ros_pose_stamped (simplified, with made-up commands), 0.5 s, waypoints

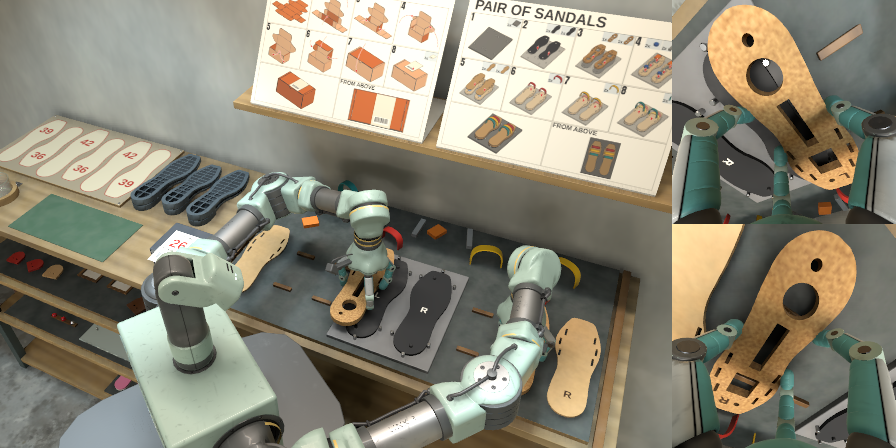R 642 -126 34, 0 0 -100, -61 79 0, 77, tips 0 -58 147, 34 25 146, -32 24 146. L 456 157 57, -1 0 -100, -50 87 0, 77, tips 0 58 147, 33 -25 146, -32 -24 145. Base. Camera -70 -637 1076, 37 66 -65, 86 -51 -2
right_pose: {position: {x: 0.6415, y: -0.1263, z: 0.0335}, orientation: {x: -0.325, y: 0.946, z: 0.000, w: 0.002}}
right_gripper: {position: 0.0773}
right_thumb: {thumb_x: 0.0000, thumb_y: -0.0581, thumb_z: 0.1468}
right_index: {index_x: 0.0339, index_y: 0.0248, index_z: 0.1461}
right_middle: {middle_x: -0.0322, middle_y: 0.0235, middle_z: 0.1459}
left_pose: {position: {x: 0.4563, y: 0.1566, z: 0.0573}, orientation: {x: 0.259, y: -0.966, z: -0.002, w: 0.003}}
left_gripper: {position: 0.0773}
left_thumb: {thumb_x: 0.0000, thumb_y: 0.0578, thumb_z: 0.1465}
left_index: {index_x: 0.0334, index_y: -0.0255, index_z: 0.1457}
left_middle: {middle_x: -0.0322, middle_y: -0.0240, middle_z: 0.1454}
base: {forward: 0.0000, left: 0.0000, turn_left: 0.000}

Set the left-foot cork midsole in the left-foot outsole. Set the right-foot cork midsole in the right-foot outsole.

right_pose: {position: {x: 0.6412, y: -0.1257, z: 0.0338}, orientation: {x: -0.321, y: 0.947, z: -0.001, w: -0.002}}
right_gripper: {position: 0.0632}
right_thumb: {thumb_x: 0.0000, thumb_y: -0.0457, thumb_z: 0.1466}
right_index: {index_x: 0.0307, index_y: 0.0181, index_z: 0.1454}
right_middle: {middle_x: -0.0298, middle_y: 0.0172, middle_z: 0.1452}
left_pose: {position: {x: 0.4621, y: 0.1492, z: 0.0548}, orientation: {x: 0.251, y: -0.968, z: 0.000, w: 0.001}}
left_gripper: {position: 0.0633}
left_thumb: {thumb_x: 0.0000, thumb_y: 0.0444, thumb_z: 0.1459}
left_index: {index_x: 0.0302, index_y: -0.0174, index_z: 0.1446}
left_middle: {middle_x: -0.0302, middle_y: -0.0175, middle_z: 0.1446}
base: {forward: 0.0003, left: -0.0003, turn_left: -0.001}
